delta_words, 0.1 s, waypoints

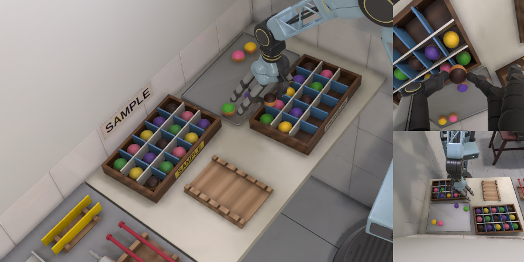R 62 1393 1268, -6 100 0, -95 -6 -32, 38, tips 0 -34 175, 30 113 166, 0 28 178, -30 112 167. Base. Camera 1508, -10 77 63, 99 13 0

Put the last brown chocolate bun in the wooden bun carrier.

R right 52 near 56 tipnear 1 cw 8 tipright 1 close 15t500502499i500500500m500497499r500500500 B500500499
